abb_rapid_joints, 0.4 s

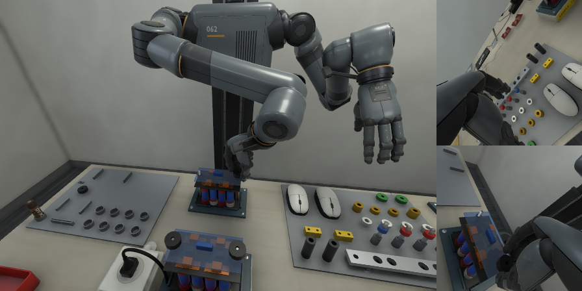R joints 84 13 -84 70 112 -105 -140, 472 41 859, -1 1 -100, -84 -54 0, 31, tips 17 23 124, 26 70 124, 6 70 125, -13 40 67. L joints -2 38 2 139 26 -103 10, 438 346 945, -13 27 -96, -98 11 16, 96, tips 17 13 122, 29 -106 123, 6 -107 125, -18 -107 121. Torso joints 635. Base. Camera 885 38 1190, -85 -10 -52, -11 99 -2
T_ROB_R: MoveAbsJ [84.1,13.1,-84.4,70.0,111.6,-105.4,-139.5], vmax, fine, tool0;
T_ROB_R: g_MoveTo 31.1;
T_ROB_R: Set_thumb [17.0,22.8,123.7];
T_ROB_R: Set_index [25.7,70.4,124.5];
T_ROB_R: Set_middle [5.6,70.5,124.9];
T_ROB_R: Set_ring [-13.1,40.0,66.7];
T_ROB_L: MoveAbsJ [-2.3,37.8,2.1,138.8,25.6,-103.2,10.3], vmax, fine, tool0;
T_ROB_L: g_MoveTo 96.0;
T_ROB_L: Set_thumb [16.9,12.7,122.0];
T_ROB_L: Set_index [29.1,-106.0,123.5];
T_ROB_L: Set_middle [5.6,-106.9,124.6];
T_ROB_L: Set_ring [-18.0,-107.0,121.0];
Set_torso [635.0];
Set_base [0.0,0.0,0.0];

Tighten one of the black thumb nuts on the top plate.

T_ROB_R: MoveAbsJ [89.7,11.8,-92.7,80.5,100.0,-106.4,-166.2], vmax, fine, tool0;
T_ROB_R: g_MoveTo 30.8;
T_ROB_R: Set_thumb [16.5,22.5,123.6];
T_ROB_R: Set_index [25.3,69.9,124.4];
T_ROB_R: Set_middle [5.6,70.4,124.9];
T_ROB_R: Set_ring [-13.1,40.0,66.8];
T_ROB_L: MoveAbsJ [-2.1,37.8,2.1,138.8,25.6,-103.3,10.3], vmax, fine, tool0;
Set_torso [633.9];
